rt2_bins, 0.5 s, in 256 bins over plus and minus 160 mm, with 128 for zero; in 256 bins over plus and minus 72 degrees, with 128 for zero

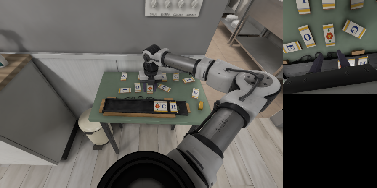R 734 1 56, 0 -1 -100, 13 -99 1, 46. Camera 247 6 594, 64 5 -77, 8 -100 0

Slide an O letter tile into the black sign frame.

0 161 184 120 128 128 132 149
